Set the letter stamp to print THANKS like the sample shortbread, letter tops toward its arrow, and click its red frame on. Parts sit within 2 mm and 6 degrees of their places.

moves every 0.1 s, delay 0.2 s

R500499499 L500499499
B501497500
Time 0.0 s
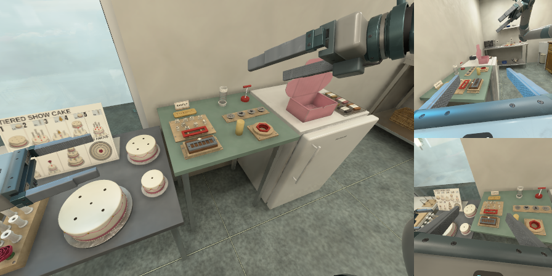C543 R537539348441550564581535547128e639562312 L428580320584507553553500415128e372638227

B503488500
B507475500
B511463500
B514452500
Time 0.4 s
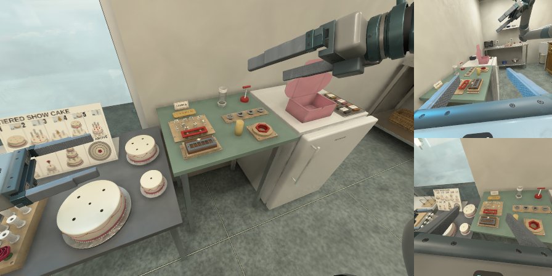C543 R537538348441550564581535547128e639562312 L429580320584507553553500415128e372638228

B516444500
B518438500
B518436500
B518435500
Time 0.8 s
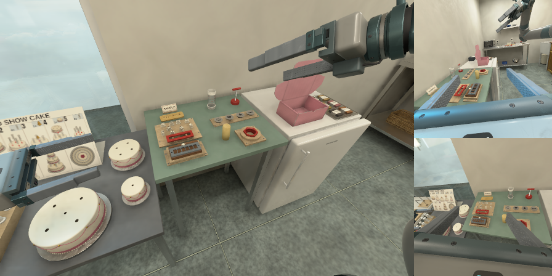C543 R537539348441550564581535547128e636562310 L429580320584507553553500415128e369638226

B518438500
B517442500
B515450500
B512459500
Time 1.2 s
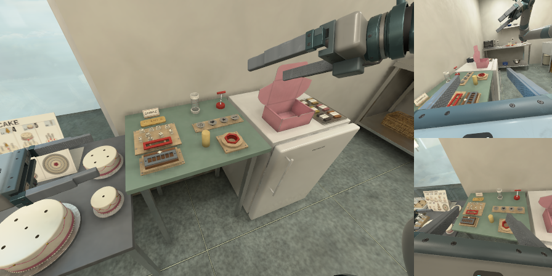C543 R537539348441550564581536547128e635562311 L428579320584507553553500415128e368638226

B508470500
B505482500
hold
hold
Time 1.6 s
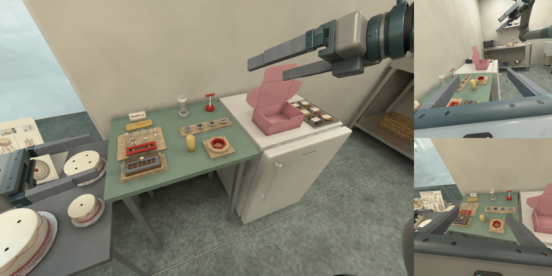C543 R536539348441550563581536547128e637562311 L428579319584507553553500415128e370638226

hold
hold
hold
hold
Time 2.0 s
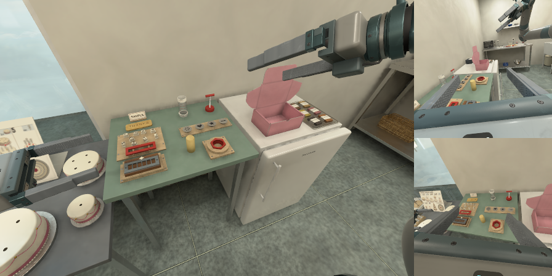C543 R537539348441550564581535547128e639562312 L429580320584507553553500415128e372638227

hold
hold
hold
L499499504497496502500
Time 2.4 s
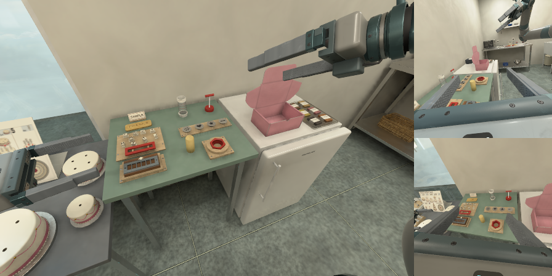C543 R537539348441550563581535547128e639562312 L428580320584507553553500415128e371638227

L499500511493491503500
L495501523488487505500
L491503533486484506500
L488505539485483507500
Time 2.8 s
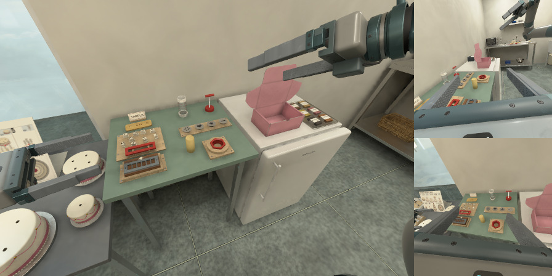C543 R537539348441550564581535547128e639562312 L428580322581512557558497419128e370636228

L489508540485482507500
L491511539485482507500e483473535
L494513538485482507500e489476540
L497516535485482508500e496480544
